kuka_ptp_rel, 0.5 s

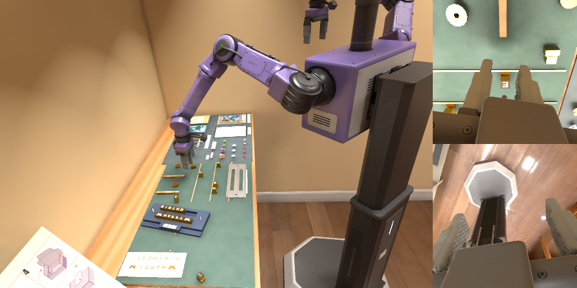R joints 152 50 65 110 -1 -127 101, 376 -195 498, 0 0 -100, 0 -100 0, 94. L joints 117 7 -30 90 54 -41 -7, 479 472 86, 2 1 -100, 64 -77 0, 31. Torso joints 827. Base. Camera -430 838 729, 75 -43 -50, -55 -83 -11

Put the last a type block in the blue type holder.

R: PTP_REL {A1 -0.12, A2 -0.46, A3 0.09, A4 -0.23, A5 0.02, A6 0.14, A7 0.03}
L: PTP_REL {A1 5.62, A2 1.37, A3 18.39, A4 15.23, A5 -2.47, A6 55.58, A7 -17.30}
